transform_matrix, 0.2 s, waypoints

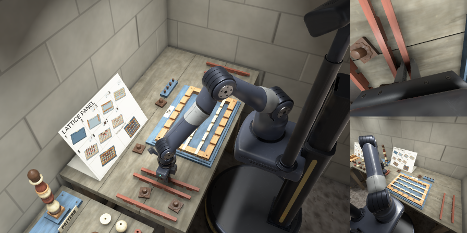R 394 379 24, 0 -1 -100, 4 -100 1, 13. Base. Camera 36 1026 1227, 30 -61 -73, -90 -43 -1
matrix: 0.999 0.043 0.000 0.394 0.043 -0.999 -0.006 0.379 0.000 0.006 -1.000 0.024; gripper: 0.013
base: 0.000 0.000 0.000

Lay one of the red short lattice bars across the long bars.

matrix: 0.999 0.045 0.007 0.395 0.045 -0.999 -0.004 0.365 0.007 0.004 -1.000 0.055; gripper: 0.000
